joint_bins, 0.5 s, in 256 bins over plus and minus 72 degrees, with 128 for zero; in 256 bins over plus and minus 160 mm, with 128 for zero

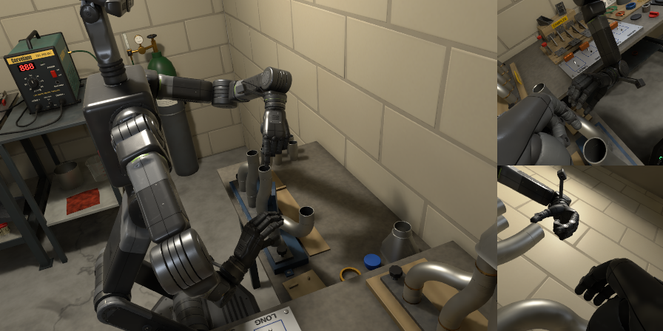R joints 14 72 -91 102 67 93 -32, 290 -309 168, 94 27 -19, 15 18 97, 50, tips 15 14 125, 21 80 126, 4 79 125, -12 79 121, -27 82 110. L joints 69 -1 -62 82 92 -85 -22, 335 -157 302, -24 6 -97, 25 97 0, 36, tips 15 -11 124, 15 -82 125, 6 -43 75, -10 -40 66, -21 -39 60. Torso joints 368. Base. Camera 69 -1062 876, 19 82 -53, 94 -31 -13

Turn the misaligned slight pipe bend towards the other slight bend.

128 128 128 128 128 128 128 134 128 128 128 128 128 128 128 128 128 128 128 128 128 128 128 130 127 125 125 131 130 125 97 128 128 128 128 128 128 128 128 128 128 128 128 128 128 128 128 128 128 128
